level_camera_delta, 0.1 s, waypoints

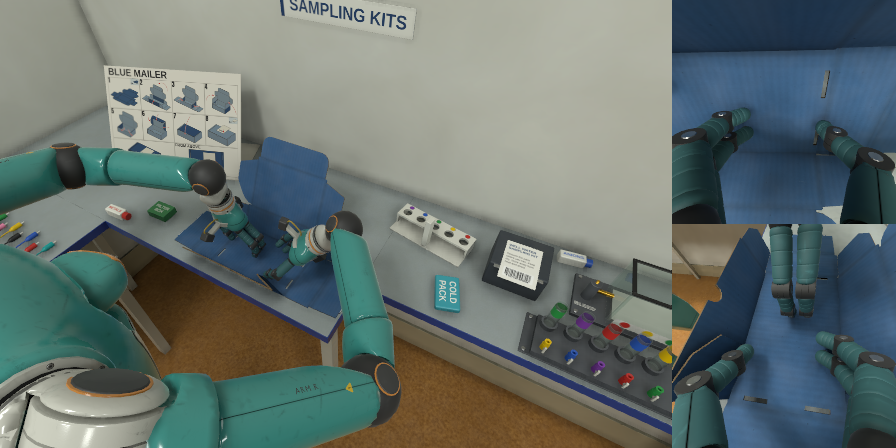R -150 691 544, -68 70 23, 32 0 95, 68, tips 0 -43 146, 12 43 147, -12 43 147. L -241 704 610, 10 99 12, -84 2 54, 71, tips 0 44 146, 12 -44 146, -12 -42 146. Base. Camera 724, -1 72 69, 100 1 0

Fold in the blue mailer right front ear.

R539493487500501500502t500499500i500500500m500500500 L497509499498499500498t500499500i500502501m500500500 B501500500
